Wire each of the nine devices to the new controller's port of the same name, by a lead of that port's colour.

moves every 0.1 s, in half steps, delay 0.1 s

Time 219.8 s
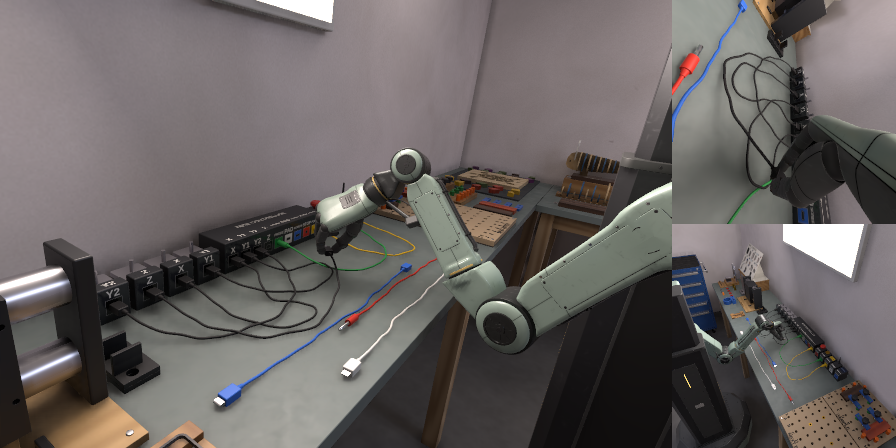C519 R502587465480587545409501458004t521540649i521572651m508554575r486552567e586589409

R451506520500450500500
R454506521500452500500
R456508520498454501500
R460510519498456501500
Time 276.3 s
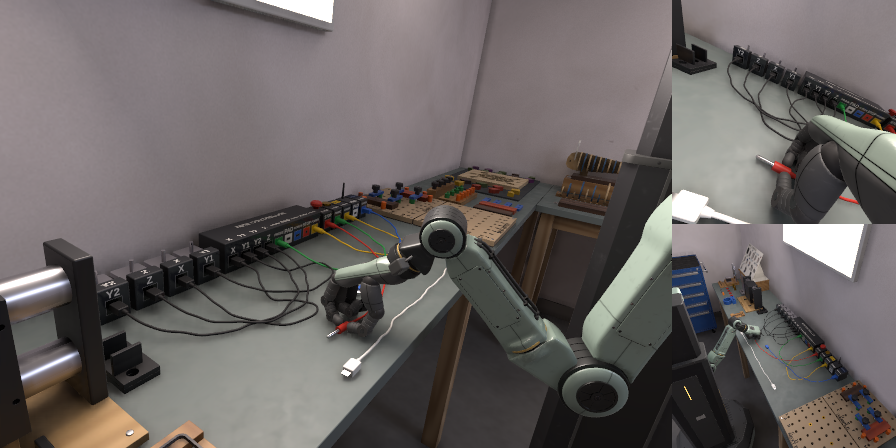C519 R514606411486598484424500565000t522542627i524569629m508552589r487548579e614603389

Rt501507497i501493497m500500496r500500496
Rt501508497i501492497m500500496r500500497
Rm500500496r500500497
Rm500500496r500501497
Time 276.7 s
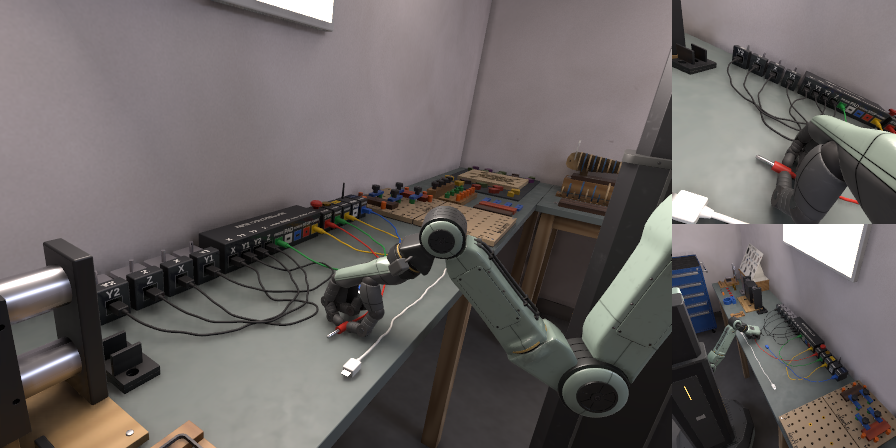C519 R514606411486598484424500565000t522542627i525568629m508552583r487549574e614603389

hold
Rm500500496r500501497
hold
R500502500m500501497r500501497
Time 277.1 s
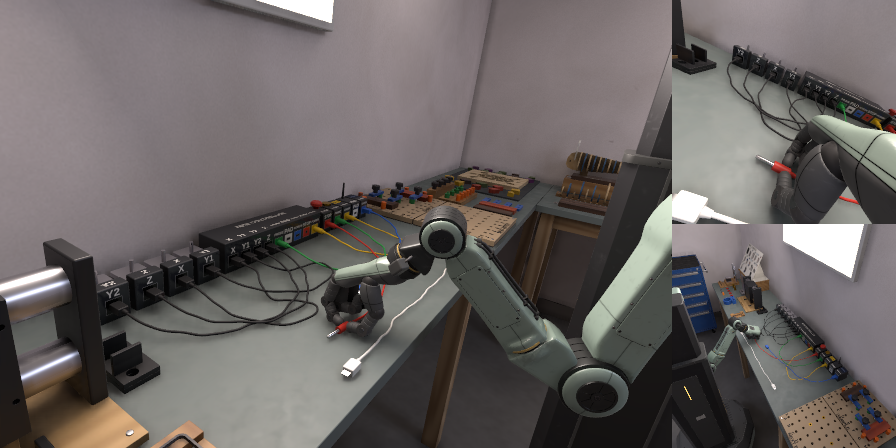C519 R514606411486598484424500565000t522542627i525568629m508553577r487550570e614603389

R502482499
R502458503
R497446523500504500500t501509497i502491496m500501499r500501499
R496450547500510500500
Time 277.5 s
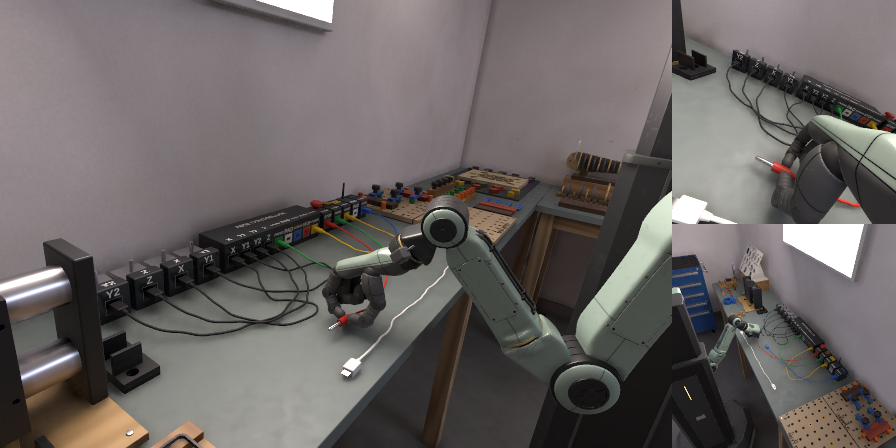C519 R514600412486598484424500565000t522542627i525568630m508554576r487551568e611603390

R492464575500514500500
R489478593500520500500
R489488598500532500500
R490494600502542499500
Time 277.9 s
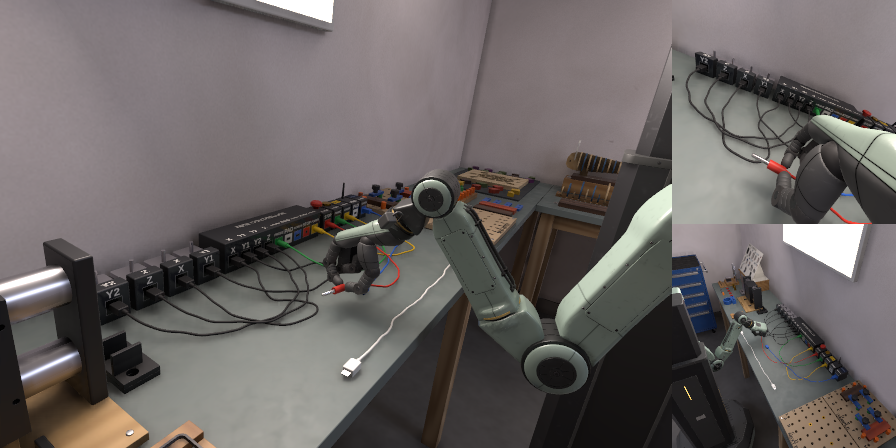C519 R512593429484598486434500575000t522542628i525568631m508554575r487552567e602599396

R490498600502546499500
R489500598502548499500
R489500598503550501500
R489500598503550501500
